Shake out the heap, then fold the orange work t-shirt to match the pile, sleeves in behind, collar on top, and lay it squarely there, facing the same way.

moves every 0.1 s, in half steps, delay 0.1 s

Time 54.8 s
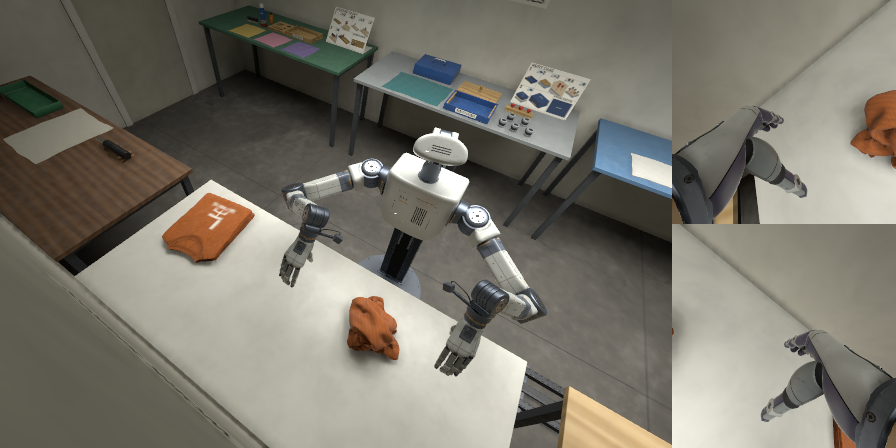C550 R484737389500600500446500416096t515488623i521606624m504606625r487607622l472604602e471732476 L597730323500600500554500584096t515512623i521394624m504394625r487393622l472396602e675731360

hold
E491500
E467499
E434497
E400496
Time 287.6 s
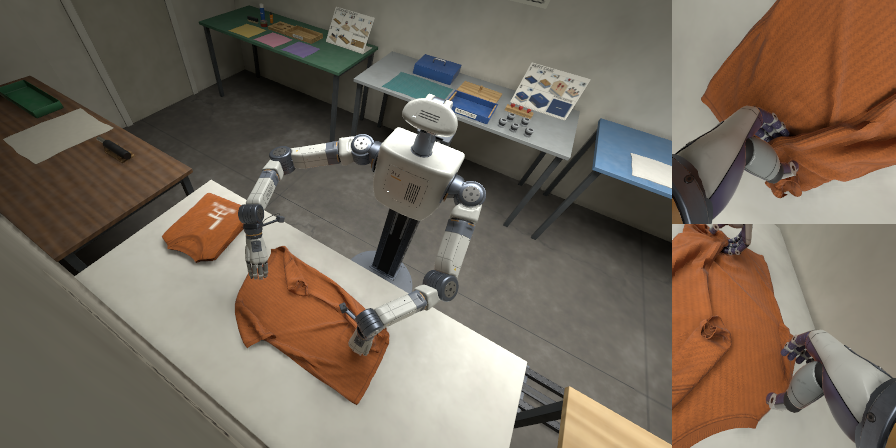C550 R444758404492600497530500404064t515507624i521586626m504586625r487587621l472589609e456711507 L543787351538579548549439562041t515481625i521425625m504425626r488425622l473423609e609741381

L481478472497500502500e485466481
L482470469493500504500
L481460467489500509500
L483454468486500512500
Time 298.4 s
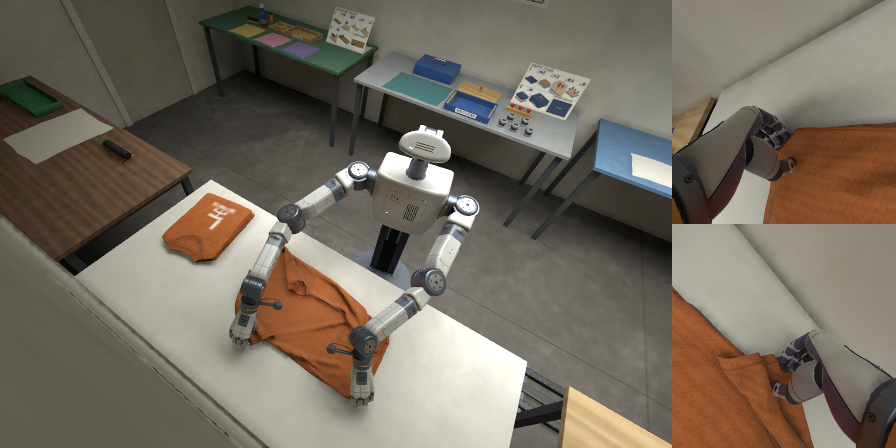C550 R437792349496600501469500405026t515526625i521567626m504567625r487568622l472569609e469739450 L535792305505600497501503600026t514474624i521432625m504434625r488433622l473431609e598740383

Rt500505500i500494500m499495500r500495500l500495500 L502510505t501496500i500504500m500505500r500505500l500505500e512502492
R500508504t500505500i500494500m499495500r500495500l500495500 L502508505t501496500i500504500m500505500r500505500l500504500e512504493
Rt500505500i500494500m500495500r500495500l500495500 L500508504t500496500i500505500m500505500r500505500l500504500e509500496
R500508504t500506500i500494500m500495500r500495500l500495500 L500508504t500496500i500505500m500505500r500505500l500504500e509500496
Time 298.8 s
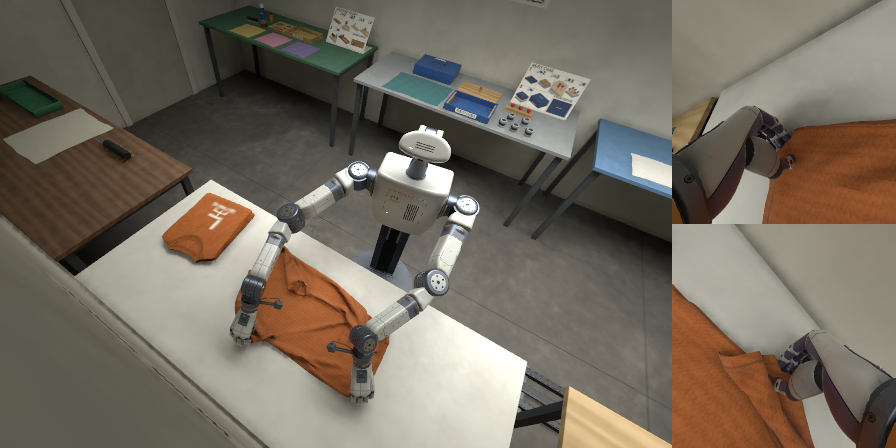C550 R437792350496600501469500405013t515532625i521559626m504560625r487561622l472563609e469739451 L535792306505600497501503600016t515470624i521437625m504440625r488440622l473437609e600739381

R500508504t500506500i500493500m500495500r500495500l500495500 L501508506t500496500i500505500m500505500r500505500l500504500e508500494
R500508504t500506500i500493499m500495500r500495500l500495500 L502508505t501496500i500505500m500505500r500505500l500504500
R500508504t500507499i500492498m500495500r500495500l501494500 L502508505t501496500i500505500m500505500r500505500l500504500
R500508504t500508499m500494500r500495500l501494500 L501508506t500496500i500505500m500505500r500505500l500505500
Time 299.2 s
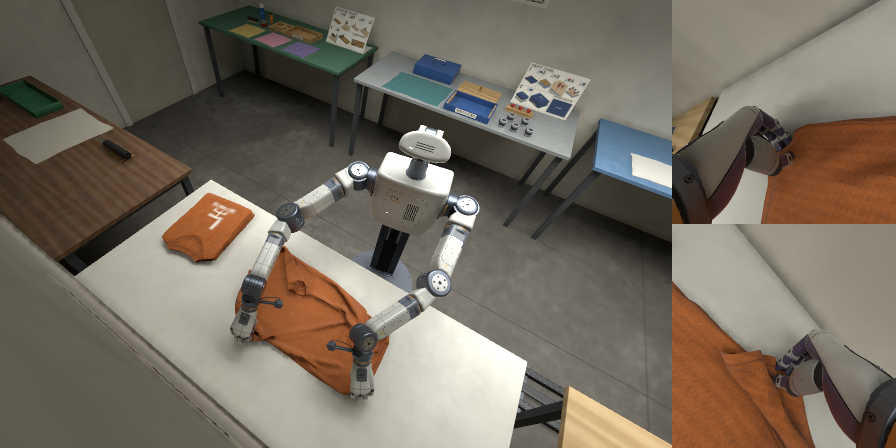C550 R437792350496600501469500405002t515537625i521553626m504554626r487555622l472556609e468739452 L535792307505600497501503600005t515465624i521443626m504446625r488446622l473442609e602739380

Rt500506499i500497499m500494499r500494500l500494500 Lt500495500i500506500m500505500r500505500l500505500
Rt501511497i499494498m501497498 Lt500494500i500507499m500505500l500505500
Rt503526490i498485494m501493496 L499510503i500507498l500505500
Rt505539480i497478489m501490494 Lt502482494i499511496m501506497
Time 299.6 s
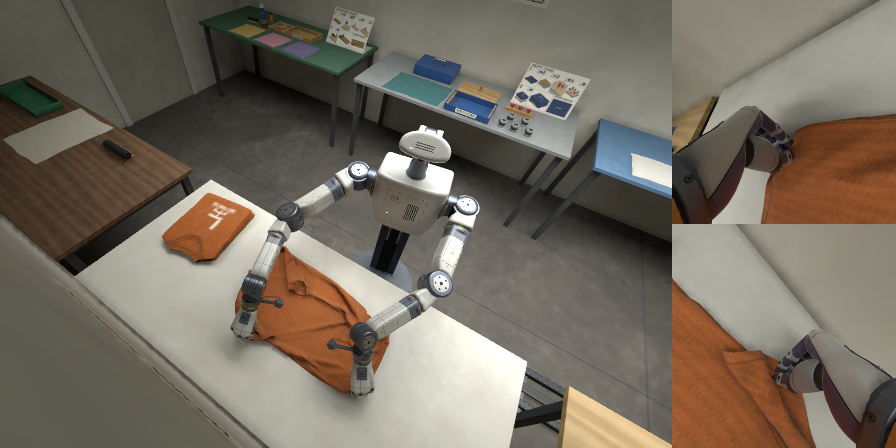C550 R438792351496600501469500405000t515538626i522551626m504551626r487548622l472549609e468740452 L535792308505600497501503600001t514465625i522447626m503450627r488452622l473448609e603739380

Rt506542476i496475487m501488493 Lt504467486i497518492m502511494
R500508500i496476488 Lt506456476i496524488m502514492
hold
hold
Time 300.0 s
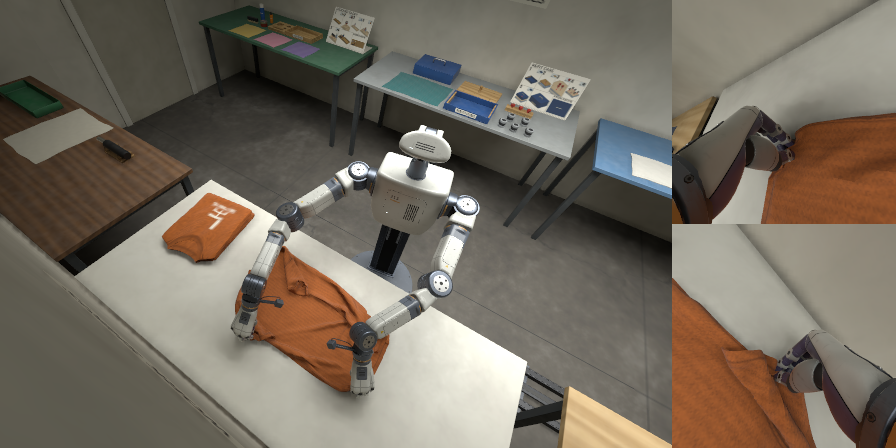C550 R438792351496600501469500405000t515541625i522552626m504550625r487547622l472548609e468740452 L535792308505600497501503600000t515464626i523449626m506450627r488453622l473451609e603739380

Lt506458477
hold
L502510499
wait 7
R498498501498500501500 L503506501498500501500
R500488500496500502500 L503500503496500502500
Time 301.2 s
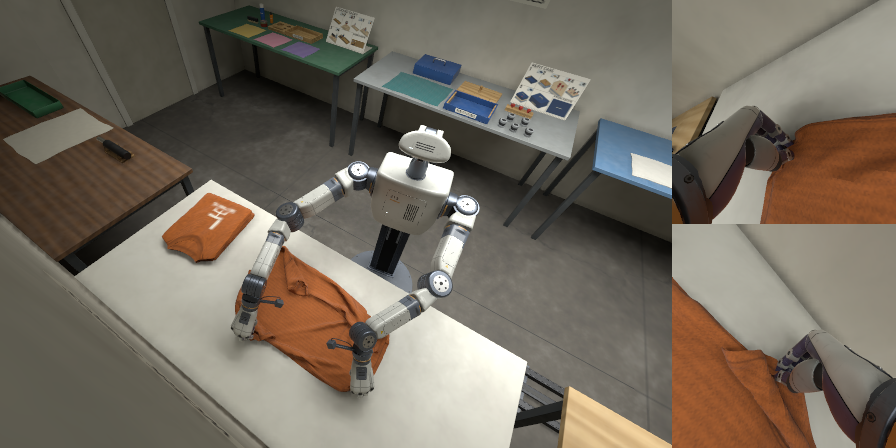C550 R438792351496600501469500405000t515541625i522552626m504550625r487547622l472548609e468740453 L535792308505600497501503600000t514463625i522448626m503450627r488453622l473451609e603739380

R500476500495500502500 L504492505493500505500
R503466501493500505500 L505484507492500506500
R501462502492500506500 L505480507490500507500t506457477
R501462502492500506500 L503480507490500507500
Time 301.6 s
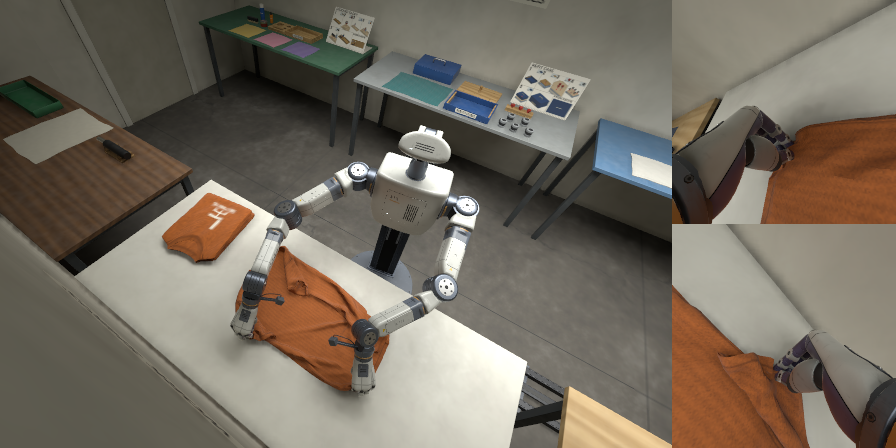C550 R438788351494600497470495405000t515541625i522552626m504550625r487547622l472548609e466739455 L535790309502600492501508600000t514463625i522449626m503450627r488453622l473451609e608740378

R500468500493500503500 L503482507492500506500
R500474500495500502500 L501486506493500505500i496525488
R501486502 L502492504
hold
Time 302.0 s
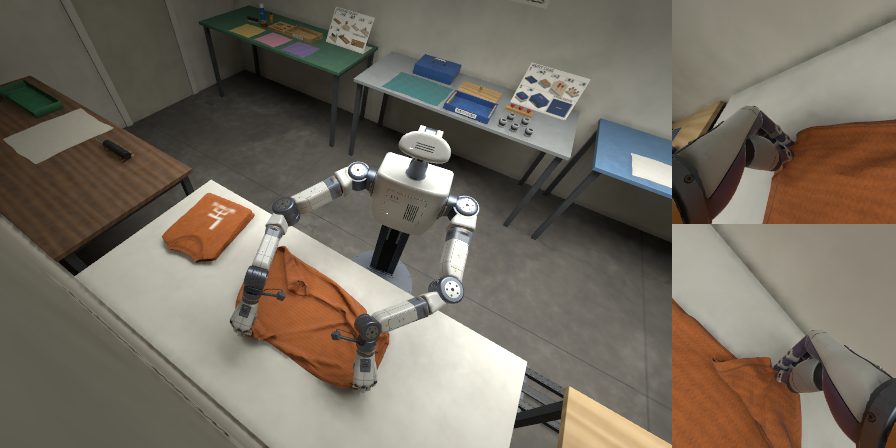C550 R438782351492599492470490405000t515541625i522552626m504550625r487547622l472548609e464738459 L536787310498599486501514599000t514463625i522449626m503450627r488453622l473451609e613741376

R500500500 Li496524488
hold
hold
hold
R505486507495500504500 L502494504495500502500
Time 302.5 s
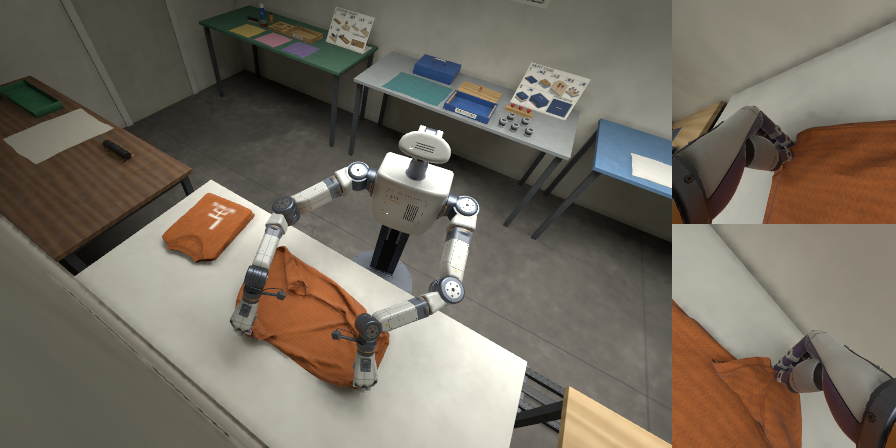C550 R438781351492599492470490405000t515541625i522552626m504550625r487547622l472548609e463737459 L536787310498599486501514599000t514464625i522450626m503450627r488452622l473451609e614741376

R507474512490500507500 L505490507490500507500
R511462519487500510500 L509486509486500508500
R514458522484500509500 L510484513485500511500
R518456525483500512500 L511486515483500512500
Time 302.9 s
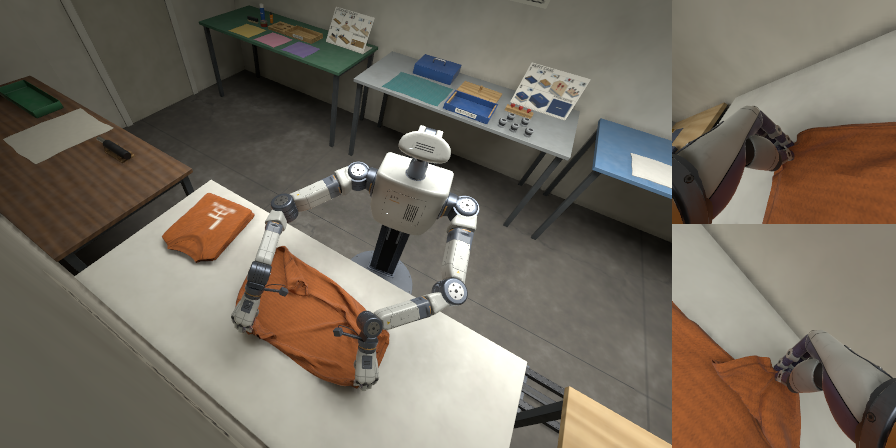C550 R439777353488598487470484406000t515541625i522552626m504550625r487547622l472548609e461737464 L536785311495598481500519598000t514463625i522449626m503450627r488452622l473451609e617742375

R520460530482500513500e480492559 L514488516482500513500e544510491
R524462535480500513500 L514488518480500513500e542508492
R527464541480500513500 L514490518480500513500
R531464545478500514500 L515494520480500513500
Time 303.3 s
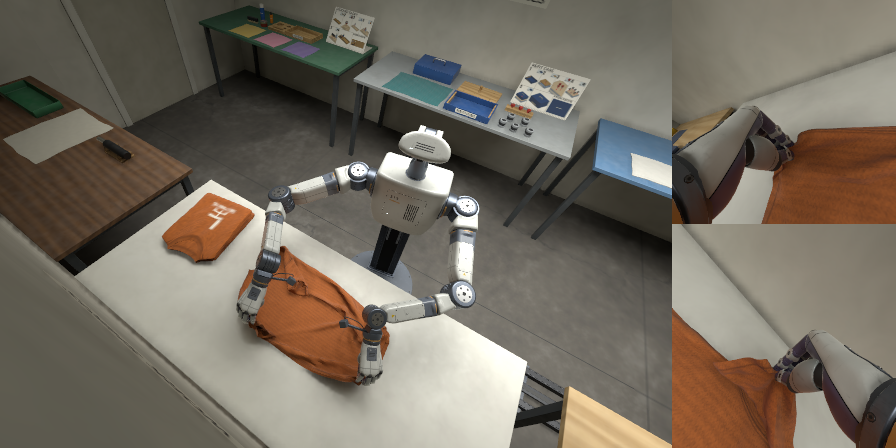C550 R442769358480595475472470409000t515541625i522552626m504550625r487547622l472548609e457736475 L539782313487594469498531595000t514463625i522449626m503450627r488452622l473451609e626744374

R533466551476500515500 L515494520482500513500
R539472557476500515500 L516496521480500513500
R540478561476500515500 L516498521480500513500
R542488560476500515500 L516502521482500513500
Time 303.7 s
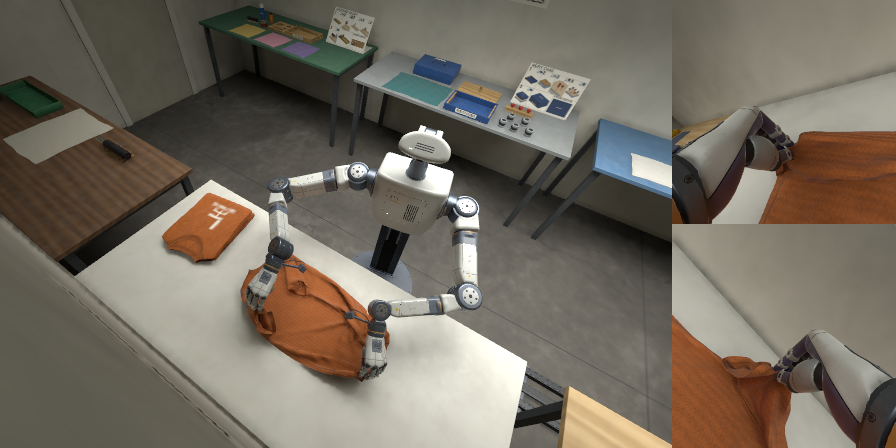C550 R448762367470587461476453415000t515541625i522552626m504550625r487547622l472548609e454737489 L541780317479587456495544590000t514463625i522449626m503450627r488452622l473451609e633748374

R542500560478500514500 L515502520483500512500
R542512560482500513500 L516506517483500512500
R540518561483500512500 L514506518485500511500
R539524559483500512500 L514508516486500508500
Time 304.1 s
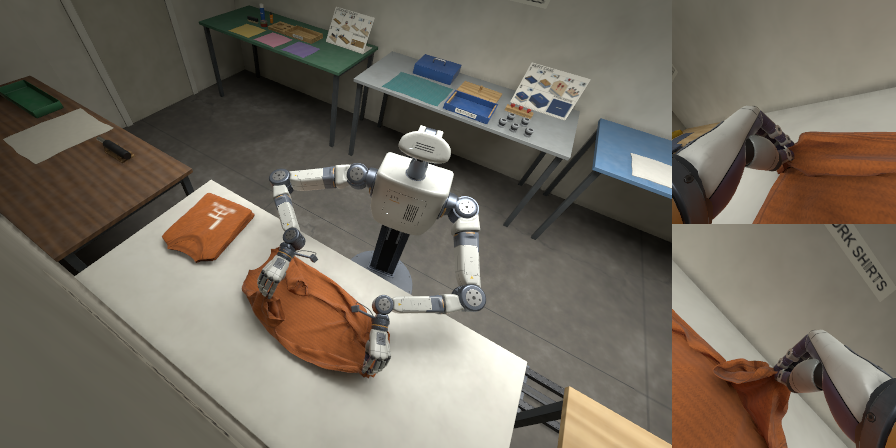C550 R456761379463577448481439423000t515541625i522552626m504550625r487547622l472548609e454738503 L544780320472579446491554584000t514463625i522449626m503450627r488452622l473451609e638752375

R538526555483500512500e505492546 L512508517486500508500
R536530552485500511500 L511510515486500508500
R534530548487500510500 L511510515488500507500e513510505
R532532543488500507500 L510510513490500507500
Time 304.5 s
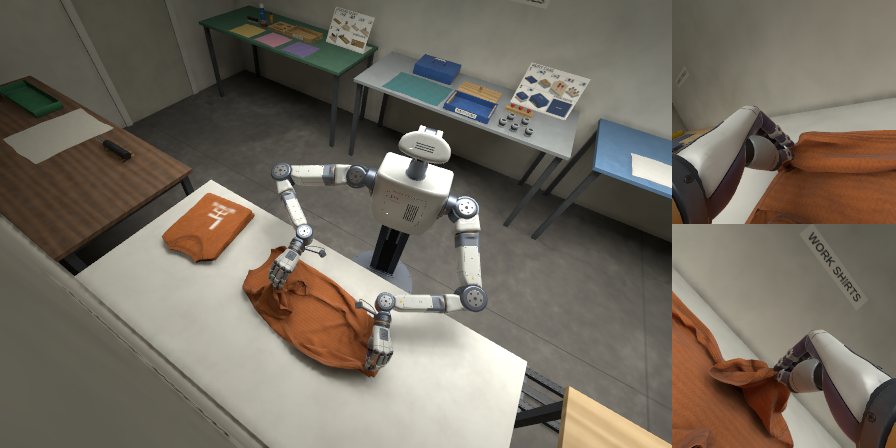C550 R463765390457567440486429431000t515541625i522552626m504550625r487547622l472548609e455736512 L546782323468572439488561578000t514463625i522449626m503449627r488452622l473451609e642756377

R528532538490500507500 L510510513490500507500
R526534534492498506500 L509512511490500507500
R525534531492498506500 L509510509492500506500
R520532526493500505500 L506510508493500505500
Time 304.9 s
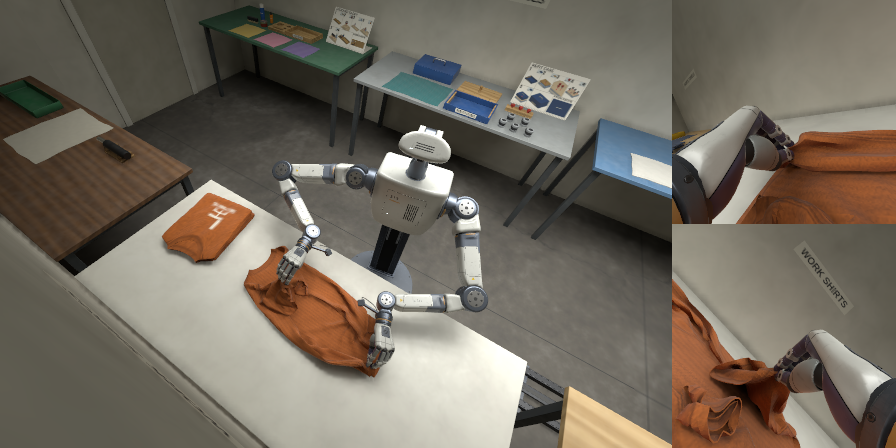C550 R469771398454561435489424436000t515541625i522552626m504550625r487547622l472548609e456737516 L548783326464566434485566574000t514463625i522449626m503449627r488452622l473451609e644758378

R517528523495500502500 L506508508493500505500
R510518513496500502500 L504506505
hold
R500502500
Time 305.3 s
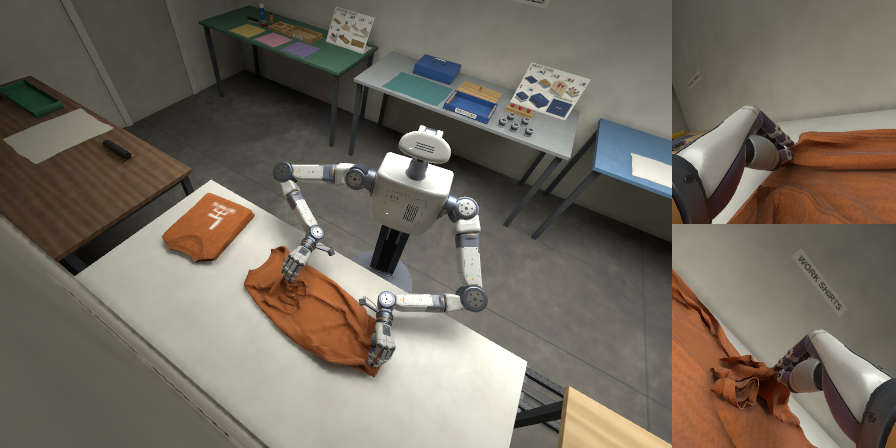C550 R472776402453557433491421439000t515541625i522552626m504550625r487547622l472548609e457739518 L549785327462562431483568571000t514463625i522449626m503449627r488452622l473451609e645760379

hold
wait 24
L498500501
Le503528516
Le506552532
